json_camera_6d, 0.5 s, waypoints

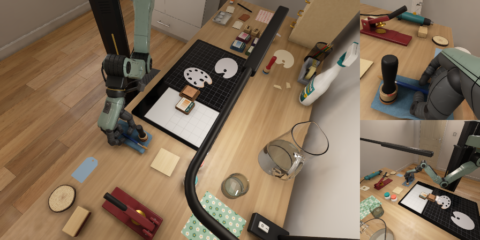R -201 68 684, 26 68 68, -57 68 -46, 6, tips 22 37 130, 24 73 131, 8 52 85, -13 49 76. Camera 641, 6 -52 -85
{"arm": {"position": [-0.201, 0.068, 0.684], "rotation": [0.777, 0.269, -0.568, -0.571, 0.682, -0.458], "gripper": 0.006, "thumb": [0.022, 0.037, 0.130], "index": [0.024, 0.073, 0.131], "middle": [0.008, 0.052, 0.085], "ring": [-0.013, 0.049, 0.076]}}

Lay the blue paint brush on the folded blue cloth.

{"arm": {"position": [-0.207, 0.039, 0.631], "rotation": [0.777, 0.269, -0.569, -0.571, 0.682, -0.458], "gripper": 0.023, "thumb": [0.023, 0.027, 0.129], "index": [0.022, 0.086, 0.131], "middle": [0.008, 0.053, 0.090], "ring": [-0.013, 0.048, 0.080]}}
